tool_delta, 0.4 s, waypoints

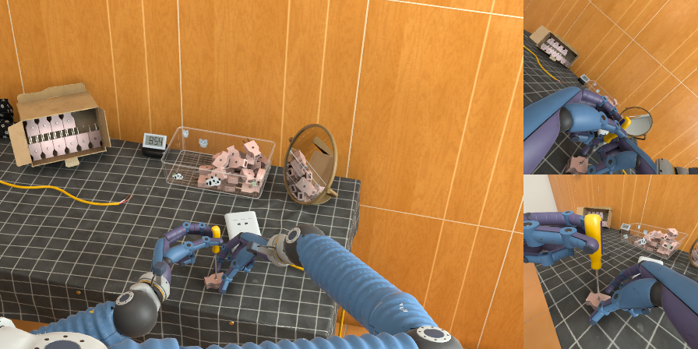R -45 1310 1239, -62 77 -17, -26 1 96, 28, tips 17 10 144, 15 71 142, 7 37 68, -9 32 63. L -65 1189 1232, 87 1 49, 49 3 -87, 13, tips 16 -27 145, 24 -55 142, 7 -55 143, -9 -29 61. Camera 1936, 2 64 77, 100 -3 0

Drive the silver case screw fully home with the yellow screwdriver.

R500500500500500500508t498493499i500507500m500497511r500500507 L500500500500500500487t502470497i497515494m498514493r500500500
